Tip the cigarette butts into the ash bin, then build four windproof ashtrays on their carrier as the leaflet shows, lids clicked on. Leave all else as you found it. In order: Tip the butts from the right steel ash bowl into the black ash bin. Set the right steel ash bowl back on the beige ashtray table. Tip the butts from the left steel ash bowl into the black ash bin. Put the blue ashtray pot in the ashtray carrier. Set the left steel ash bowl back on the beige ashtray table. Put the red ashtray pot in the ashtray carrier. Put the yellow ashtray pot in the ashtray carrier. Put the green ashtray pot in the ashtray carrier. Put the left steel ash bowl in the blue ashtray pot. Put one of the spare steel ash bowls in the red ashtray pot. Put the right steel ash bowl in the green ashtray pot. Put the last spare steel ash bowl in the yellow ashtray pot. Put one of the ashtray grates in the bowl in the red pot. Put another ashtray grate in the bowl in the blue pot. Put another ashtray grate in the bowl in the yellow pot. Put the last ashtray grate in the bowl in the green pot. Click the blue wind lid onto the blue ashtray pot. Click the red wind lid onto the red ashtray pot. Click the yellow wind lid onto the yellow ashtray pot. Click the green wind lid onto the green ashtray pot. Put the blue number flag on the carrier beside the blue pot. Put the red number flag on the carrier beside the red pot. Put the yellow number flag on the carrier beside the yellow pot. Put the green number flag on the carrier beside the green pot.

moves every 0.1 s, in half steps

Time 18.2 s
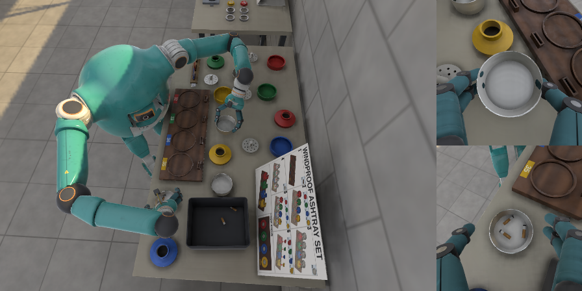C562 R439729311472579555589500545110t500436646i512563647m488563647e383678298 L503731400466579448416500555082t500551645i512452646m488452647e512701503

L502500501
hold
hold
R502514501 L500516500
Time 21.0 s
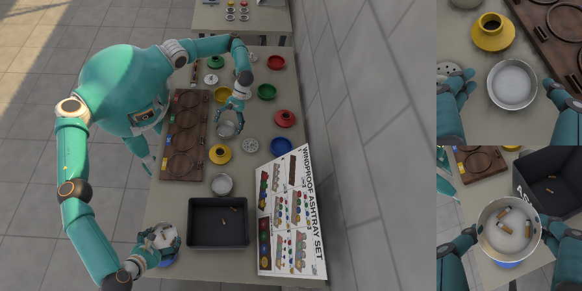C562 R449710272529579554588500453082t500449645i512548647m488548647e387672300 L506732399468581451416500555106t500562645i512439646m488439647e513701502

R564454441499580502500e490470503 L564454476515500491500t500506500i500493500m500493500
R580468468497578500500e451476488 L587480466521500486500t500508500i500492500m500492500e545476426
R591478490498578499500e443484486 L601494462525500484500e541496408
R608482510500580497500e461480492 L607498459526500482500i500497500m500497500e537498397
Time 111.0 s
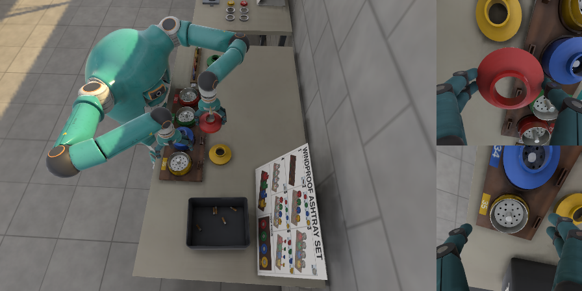C562 R448716354501600500595499531120t500431645i512568646m488568646e383653318 L482718395501600493400501491095t500558646i512446647m488446647e517674464

R483478368500518500500 L416482481500510503500
R485478369500518500500 L447490487500506503500
R486480371499518502500 L478496496
R485480369497518500500
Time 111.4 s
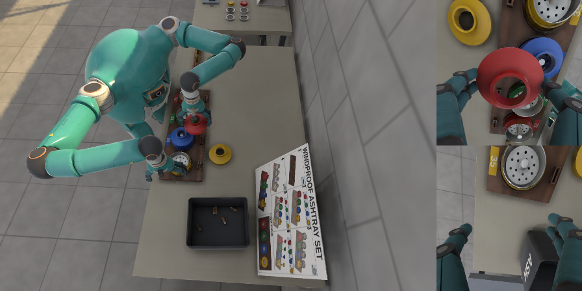C562 R445711325500600501599499517120t500431645i512568646m488568646e370655318 L469715392500600493400500496095t500558646i512446647m488446647e513672455

R486480371497520500500
R487480389499516502500
R490486414499512502500
R495492448497508500500e507494501
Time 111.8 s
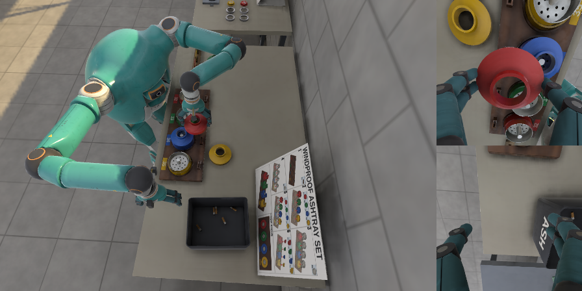C562 R442707301500600501600500505120t500431645i512568646m488568646e369656317 L469715392500600493400500496095t500558646i512446647m488446647e513673455

R499496479
hold
hold
hold
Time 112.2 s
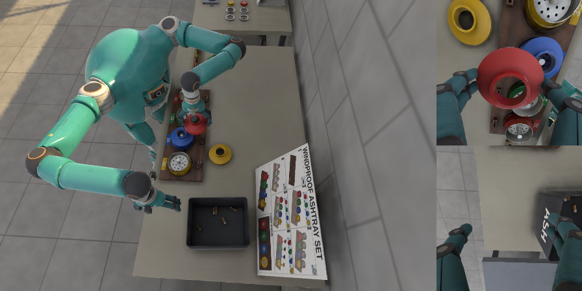C562 R441707298500600500600500504120t500431645i512568646m488568646e370655318 L469715392500600493400500496095t500558646i512446647m488446647e513673455

hold
B500500501
B498499506
B494497516
B489495528
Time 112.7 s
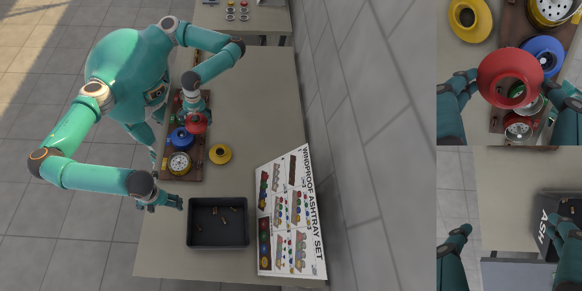C562 R444707299500600500600500506120t500431645i512568646m488568646e372655317 L470715394500600493400500494095t500558646i512446647m488446647e512673458

L497498500 B485493539
B482491549
B479490558
B477488565
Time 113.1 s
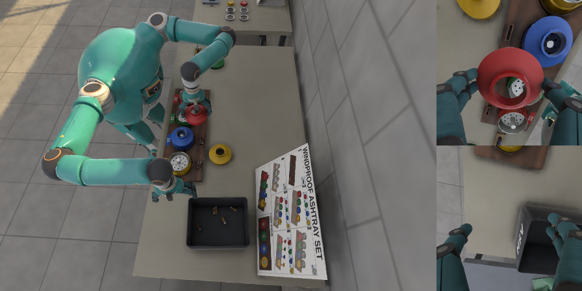C562 R457707309500600500598500520120t500431645i512568646m488568646e383655316 L469715407501600493402500480095t500558646i512446647m488446647e502672476

B475487570
B474486574
B473485576
B472485577
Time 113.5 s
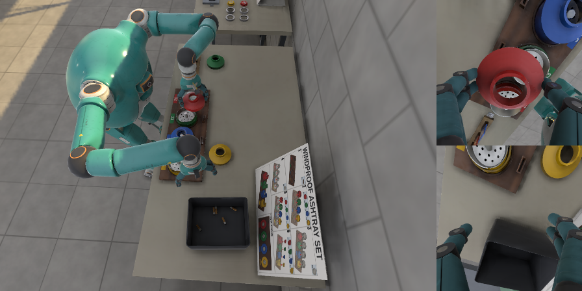C562 R475707328500600500591500542120t500431645i512568646m488568646e402655318 L465715426503600493409500458095t500558646i512446647m488446647e481673501

B473486575
B475487571
B476487566
B478489560
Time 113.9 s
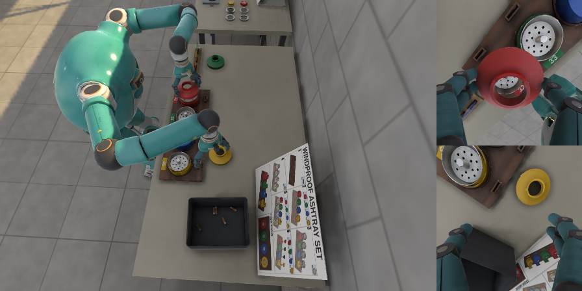C562 R488707350500600500580500561120t500431645i512568646m488568646e419655324 L457715443504600494421500439095t500558646i512446647m488446647e456673520

B481491552
B485492542
B489494532
B493496521
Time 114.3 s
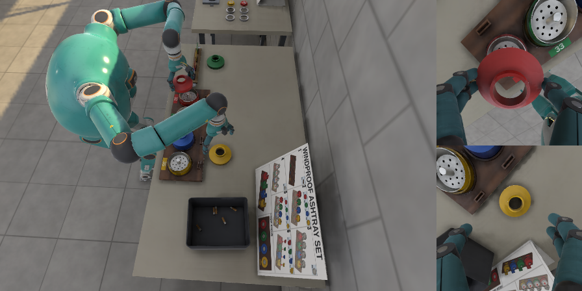C562 R494707364500600500571500571120t500431645i512568646m488568646e428655330 L450715452505600495430500429095t500558646i512446647m488446647e439673528

B497499510
hold
hold
hold
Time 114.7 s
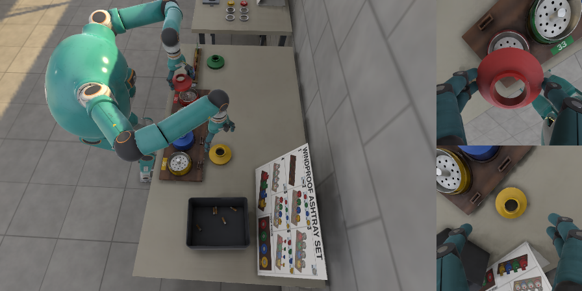C562 R495707367500600500569500572120t500431645i512568646m488568646e429655331 L449715454505600495431500428095t500558646i512446647m488446647e437672529

hold
hold
hold
R502524501 L500514503
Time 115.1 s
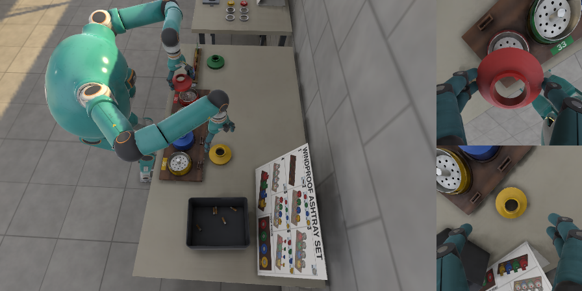C562 R494707366500600500569500572120t500431645i512568646m488568646e429655330 L449715453505600495431500428095t500558646i512446647m488446647e437672529

R502552504 L499530504
R504582505 L499536504500498500500
R505598506500498500500 L499532504
R504588505 L500518503
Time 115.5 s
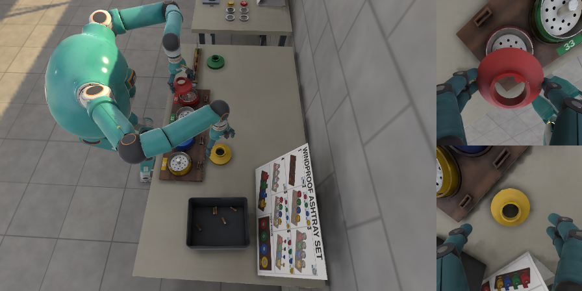C562 R495723368500600500569501572120t500431645i512568646m488568646e431659330 L449722454505600495431500427095t500558646i512446647m488446647e437677531

R502564504 L502506501
R500532503
R499510502
R500500500
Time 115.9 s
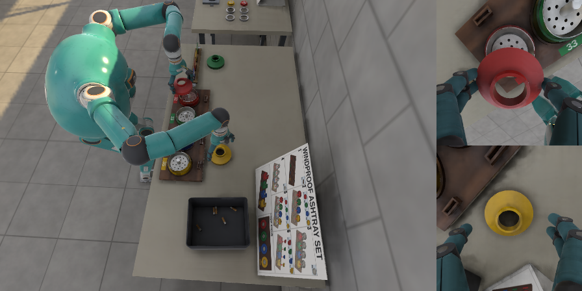C562 R495732368500600500569500573120t500431645i512568646m488568646e432662330 L449723454505600495431500427095t500558646i512446647m488446647e436677531

hold
R500502500 L502500497
R500518500 L517506485
R501536498t500505500i500495500m500495500 L530514470501500498500
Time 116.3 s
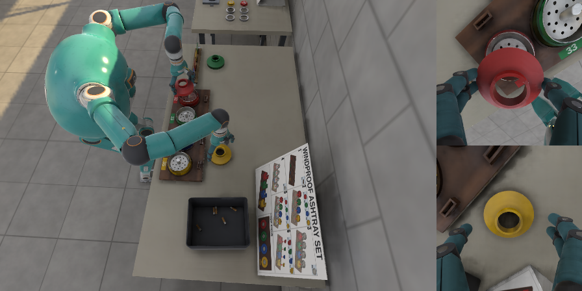C562 R495735368500600500569500573120t500431645i512568646m488568646e432662330 L451724452505600495431500427095t500558646i512446647m488446647e437677529

R501546498t500513500i500487500m500487500e505504504 L532518469
R501546498i500487500e503504502 L527518475503500500500
R500538500t500508500i500487500m500488500 L514516488
R500532500t500505500i500487500m500488500 L502516497
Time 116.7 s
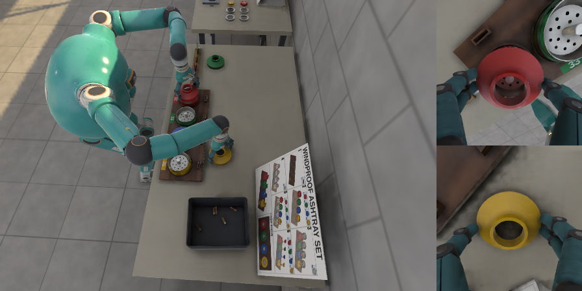C562 R496743368500600500569500573096t500441645i512555646m488555646e434664331 L456728448505600497431501427095t500558646i512446647m488446647e439679523

R500520500t500495501i500498501m500499501 L500516500498500499500
Rt500502502i500497501m500498501 L501520498
Rt500505502i500497501m500498501 L501520498
Rt500511501i500492500m500493500 L500518500
